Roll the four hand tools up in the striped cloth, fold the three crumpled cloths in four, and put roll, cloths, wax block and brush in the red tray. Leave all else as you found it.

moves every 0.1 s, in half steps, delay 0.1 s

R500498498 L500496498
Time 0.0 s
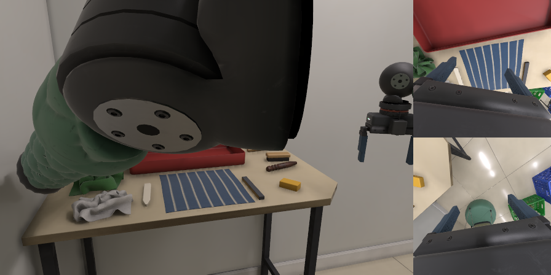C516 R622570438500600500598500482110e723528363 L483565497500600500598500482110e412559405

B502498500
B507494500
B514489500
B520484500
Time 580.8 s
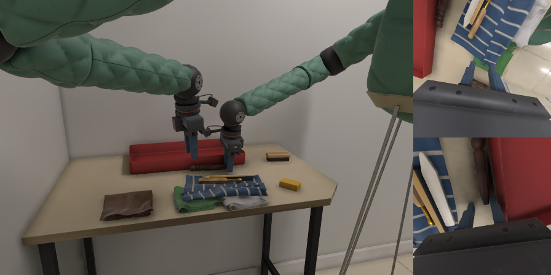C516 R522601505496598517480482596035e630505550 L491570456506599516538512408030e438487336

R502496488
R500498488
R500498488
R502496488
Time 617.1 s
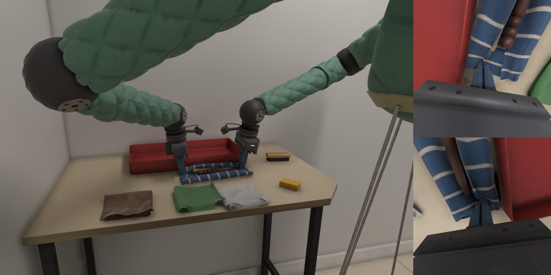C516 R534602507486599507478490597003e649505553 L480602496510599512525510404002e446506373

hold
hold
R503500496 L503500496
R505500495 L503500494
R506500491 L503500492
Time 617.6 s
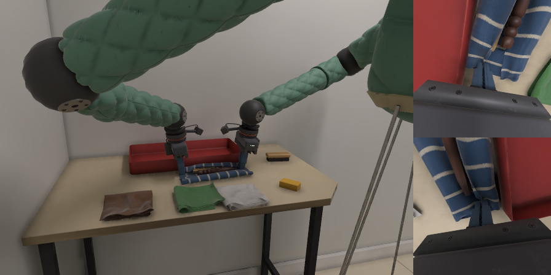C516 R534602506486599508479490597003e649505553 L480602496510599513525510404002e446506373

R504500491 L506500491
R504500489 L506500489
R504500489 L504500489
R504500489 L504500489
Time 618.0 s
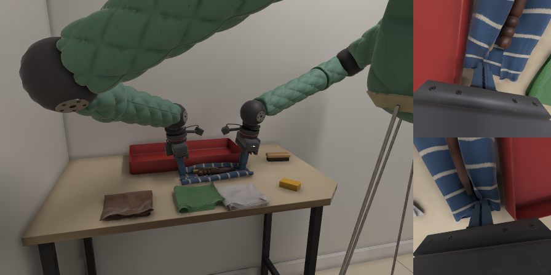C516 R534602505486599508478489597003e649505553 L480602494510599513525510404002e445506371

R504500491 L504500491
R503496492506500503500 L503496492506500499500
R505490493511500506500 L501490492513500498500
R505486493513500506500 L501486492514500499500
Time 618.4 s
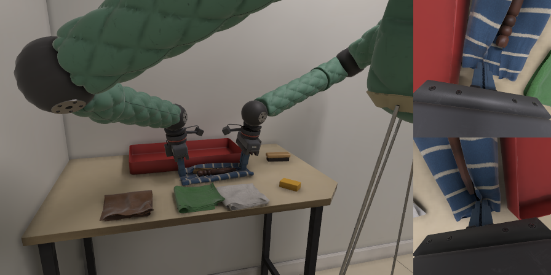C516 R535601503484598512479485597003e649506552 L480602493510598517525514404002e445506367

R505486495513500506500 L503484494514500499500
R505486493515502507500 L501484492516500499500
R506484491517502507500 L502484490516498499500
R506484491517500507500e486500499 L502484490518498501500
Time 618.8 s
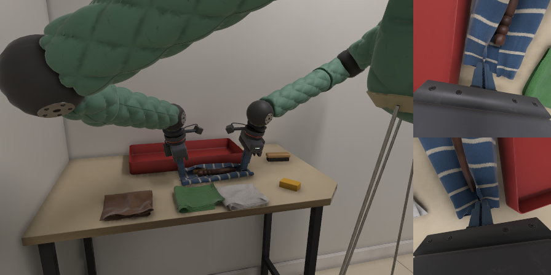C516 R535598502479595523481473594003e649507552 L480599491511595529526525407002e444505359

R506486489517500505500 L504486491518500501500
R506492491513502504500 L502490490514500502500
R504498491509502504500 L504496491512500502500
R503500492510500502500 L503502492510498502500
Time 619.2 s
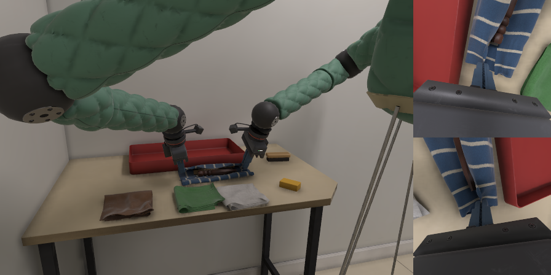C516 R536597500476591533483463591003e647508551 L480597489509592539526536410002e444506352

R503500492510500502500 L505502493510498502500
R505502493510500502500 L505500493510500502500
R505502493508500501500 L503500492508500501500
R503498494506500501500 L503498494506500501500
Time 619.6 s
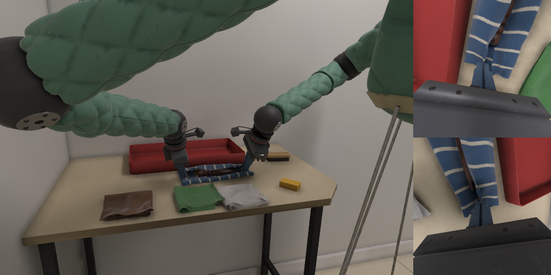C516 R537598498475589539483457588003e645510550 L481598487508589545526542413002e445507347

hold
hold
hold
R503498496502502500500 L503498496502498500500
R503498492504502501500 L503498492504498501500
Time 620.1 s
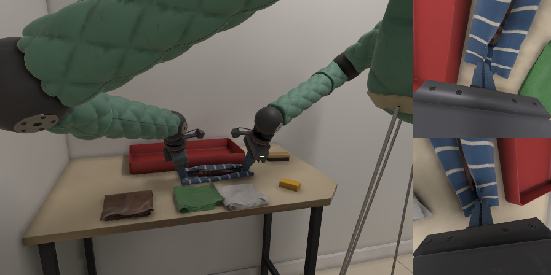C516 R536598498475588540483456588003e644510550 L481598487508588546526543414002e445507346

R504498491504500501500 L504496491504500501500
R505498493504500501510 L506496491504500501510
R505498495504500501506 L505498493502500500506
R505500495502500500505 L505500495502500500511
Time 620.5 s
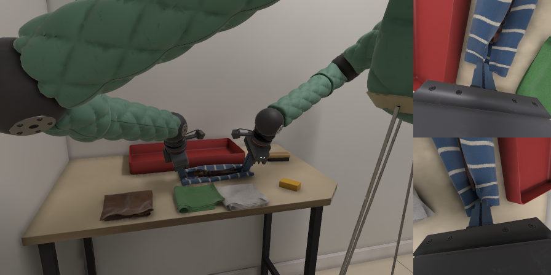C516 R537598496475587543484453587013e643511549 L481598485508587549526546415006e445508344

R505500495 L503500496
R505500495498500500508 L503498496498500500503
R505494495494500499500 L501492494494500499500
R507486495490498500500 L499486492490502500500
